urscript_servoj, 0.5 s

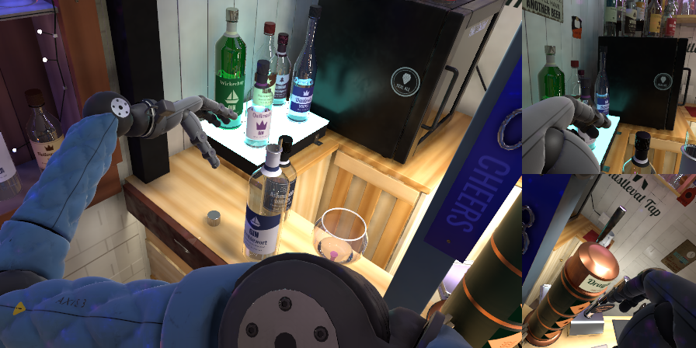R joints 143 7 -85 103 -72 93 -83, 295 55 1606, 0 0 -100, 100 0 0, 96, tips 17 -13 122, 29 106 124, 6 107 125, -18 107 121. L joints -47 50 70 97 106 -54 3, 315 646 1367, 53 -47 -70, -81 -53 -26, 96, tips 17 13 122, 29 -106 123, 6 -107 124, -18 -107 121. Torso joints 679. Camera -114 207 1765, 62 48 -62, 66 -74 9
servoj([2.5029, 0.1278, -1.4781, 1.8007, -1.2653, 1.6281, -1.4463]) # right
rq_move(0) # right
set_thumb([0.017, -0.013, 0.122]) # right
set_index([0.029, 0.106, 0.124]) # right
set_middle([0.006, 0.107, 0.125]) # right
set_ring([-0.018, 0.107, 0.121]) # right
servoj([-0.8188, 0.8732, 1.2285, 1.6961, 1.8505, -0.9416, 0.0523]) # left
rq_move(0) # left
set_thumb([0.017, 0.013, 0.122]) # left
set_index([0.029, -0.106, 0.123]) # left
set_middle([0.006, -0.107, 0.124]) # left
set_ring([-0.018, -0.107, 0.121]) # left
set_torso([0.679])

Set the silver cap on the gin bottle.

servoj([-0.7832, 1.0226, 1.1234, 1.5247, 1.7680, -1.0546, -0.2346]) # left
set_thumb([0.017, 0.014, 0.121]) # left
set_index([0.029, -0.107, 0.123]) # left
